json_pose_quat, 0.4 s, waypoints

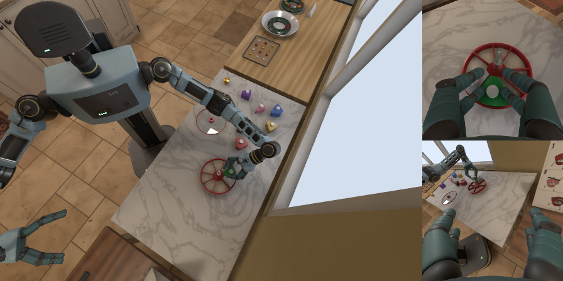R 535 -240 298, 16 84 -53, 89 -36 -30, 112, tips 19 -66 131, 19 66 131, -19 66 131, -19 -66 131. L 519 365 89, -4 -73 -68, -100 6 0, 26, tips 19 22 131, 19 -21 130, -19 -21 131, -19 21 131. Base. Camera 672 195 946, -35 16 -92, 39 92 1
{"right": {"position": [0.535, -0.240, 0.298], "rotation": [0.373, -0.762, -0.428, -0.312], "gripper": 0.112, "thumb": [0.019, -0.066, 0.131], "index": [0.019, 0.066, 0.131], "middle": [-0.019, 0.066, 0.131], "ring": [-0.019, -0.066, 0.131]}, "left": {"position": [0.519, 0.365, 0.089], "rotation": [0.290, 0.630, -0.667, 0.273], "gripper": 0.026, "thumb": [0.019, 0.022, 0.131], "index": [0.019, -0.021, 0.130], "middle": [-0.019, -0.021, 0.131], "ring": [-0.019, 0.021, 0.131]}, "base": [0.000, 0.000, 0.000]}

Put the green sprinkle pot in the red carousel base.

{"left": {"position": [0.518, 0.365, 0.102], "rotation": [0.288, 0.637, -0.660, 0.276], "gripper": 0.031, "thumb": [0.019, 0.023, 0.131], "index": [0.019, -0.024, 0.131], "middle": [-0.019, -0.024, 0.131], "ring": [-0.019, 0.024, 0.131]}}
